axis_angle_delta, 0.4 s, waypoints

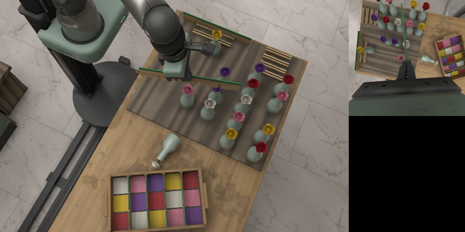R 531 -146 1164, 26 8 -96, 26 -97 0, 2. Base. Camera 665 -517 1946, -14 30 -94, 91 42 0

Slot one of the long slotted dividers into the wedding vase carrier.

position: 1.4 -14.1 -4.2; rotation: -0.03 -0.06 1.00 5.5; gripper: 0.1
base: 0.0 0.0 0.0
